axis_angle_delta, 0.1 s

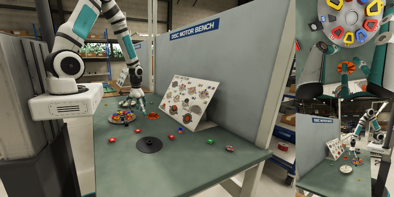R 359 237 69, -2 4 -100, 81 59 1, 50, tips 0 -33 146, 113 -37 129, 19 27 146, -19 26 146, -112 -37 130. Base. Camera 280 -595 389, 18 94 -28, 98 -19 -1

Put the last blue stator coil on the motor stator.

position: 4.9 -4.8 0.1; rotation: 0.08 -0.33 0.94 5.2; gripper: 5.0; thumb: 0.0 -0.1 0.1; index: -0.1 0.0 0.0; middle: 0.0 0.0 0.0; ring: -0.1 0.1 0.0; little: -0.1 0.0 -0.1
base: 0.0 0.0 0.0
